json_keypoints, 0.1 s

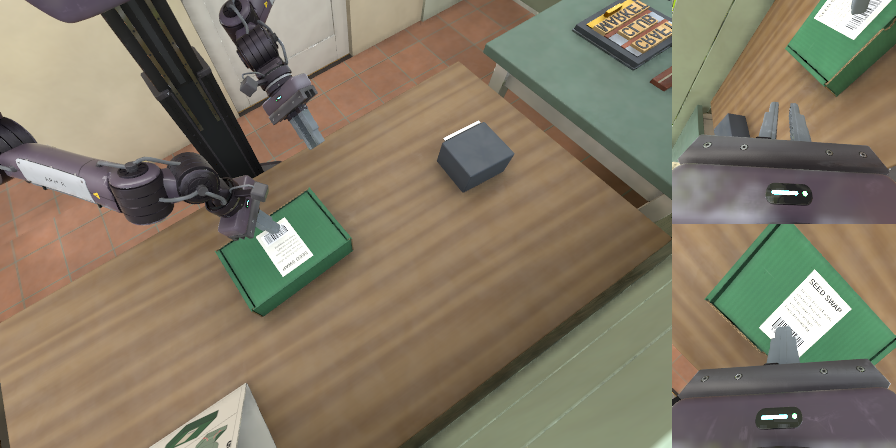R 441 -23 101, 24 29 -93, 77 -64 0, 0. L 356 151 162, 82 1 -57, -47 -58 -67, 14. Base. Camera 783 -28 732, -38 17 -91, 58 81 -9
{"right": {"points": [411.9, -57.8, 211.6, 433.2, -16.6, 100.5, 448.6, -29.3, 100.5]}, "left": {"points": [258.1, 150.8, 230.6, 348.3, 141.5, 150.2, 364.3, 161.2, 173.2]}, "base": [0.0, 0.0, 0.000]}

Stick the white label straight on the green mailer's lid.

{"right": {"points": [403.5, -57.2, 245.2, 417.0, -6.4, 133.3, 460.9, -47.2, 136.1]}, "left": {"points": [252.1, 157.1, 241.0, 332.9, 136.4, 147.1, 367.6, 179.1, 196.8]}, "base": [0.1, 0.0, 0.000]}
